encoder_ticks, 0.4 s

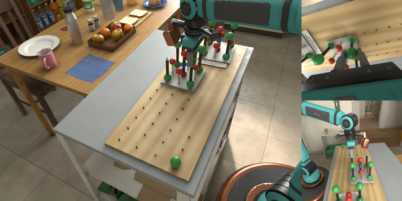R joints 26 -6 108 0 77 -25, 539 -230 156, 0 0 -100, 0 100 0, 34. Camera 288 502 689, 39 -61 -69, -88 -47 -7
2340,1980,3282,2048,2928,1759,34

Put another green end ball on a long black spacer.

2340,1980,3279,2049,2932,1759,44
